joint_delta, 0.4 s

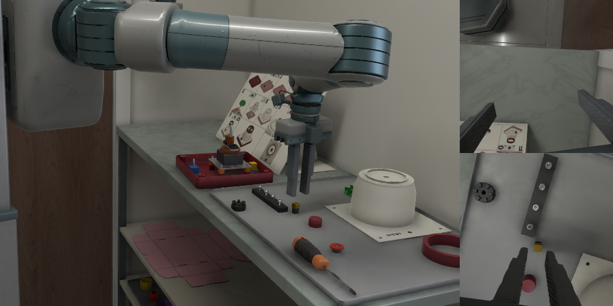R joints 92 49 -109 115 -96 74 -22, 538 -262 65, 0 0 -100, 100 -4 0, 28. L joints 107 62 -98 95 99 -96 33, 595 446 267, 0 0 -100, 0 100 0, 128. Torso joints 769. Base. Camera -430 -1273 554, 58 76 -28, 81 -59 5

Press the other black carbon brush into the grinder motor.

R472489491486470483489500 B500500500
